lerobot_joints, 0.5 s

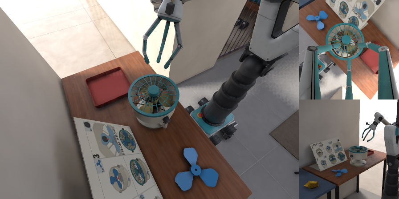R joints 40 53 -16 133 -108 101 -55, 452 -170 1044, 44 27 -86, 33 -94 -13, 66, tips 0 -40 199, 34 19 199, -34 19 199. Torso joints 364. Camera 680 168 1414, -26 -47 -84, -86 51 -2
{"j1.pos": 40.3, "j2.pos": 53.0, "j3.pos": -15.8, "j4.pos": 132.7, "j5.pos": -108.2, "j6.pos": 101.1, "j7.pos": -54.7, "grip.pos": 38, "thumb_x.pos": 0.0, "thumb_y.pos": -39.7, "thumb_z.pos": 199.3, "index_x.pos": 34.0, "index_y.pos": 19.4, "index_z.pos": 199.2, "middle_x.pos": -34.1, "middle_y.pos": 19.4, "middle_z.pos": 199.2, "t1.pos": 363.6}

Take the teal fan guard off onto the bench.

{"j1.pos": 61.5, "j2.pos": 42.7, "j3.pos": -43.9, "j4.pos": 114.2, "j5.pos": -108.8, "j6.pos": 109.4, "j7.pos": -41.4, "grip.pos": 39, "thumb_x.pos": 0.0, "thumb_y.pos": -40.4, "thumb_z.pos": 199.5, "index_x.pos": 35.0, "index_y.pos": 19.9, "index_z.pos": 199.4, "middle_x.pos": -35.1, "middle_y.pos": 19.9, "middle_z.pos": 199.4, "t1.pos": 364.1}
